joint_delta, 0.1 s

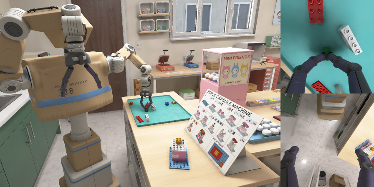R joints 148 -9 -113 71 -85 63 70, 342 -55 418, 0 0 -100, 0 100 0, 126, tips 0 -74 146, 0 74 147. L joints 74 138 -119 121 -49 -8 -75, -35 555 40, 0 0 -100, 78 62 0, 6, tips 0 10 146, 0 -13 147. Torso joints 543. Base. Camera 1036 -278 629, -76 56 -33, 60 80 -4

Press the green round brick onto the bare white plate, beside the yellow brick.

L499501501501500501500494t500485492i500524488
